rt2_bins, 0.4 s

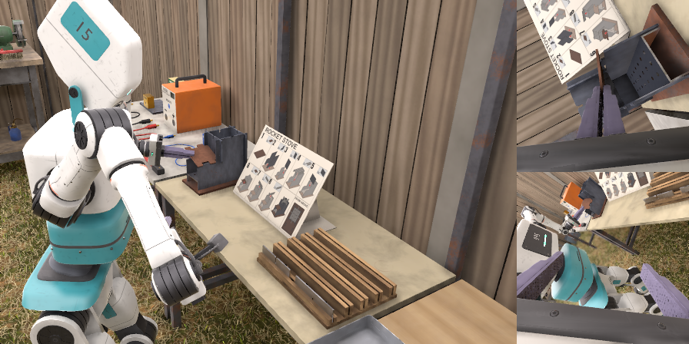R 329 -358 348, -9 90 -42, 45 -34 -83, 128. L 251 621 131, 98 8 -16, -18 28 -94, 4. Base. Camera 454 -1222 951, 3 90 -44, 100 -3 2

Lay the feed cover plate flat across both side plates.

0 128 128 128 128 128 128 0 129 128 115 108 115 130 255 128 128 128
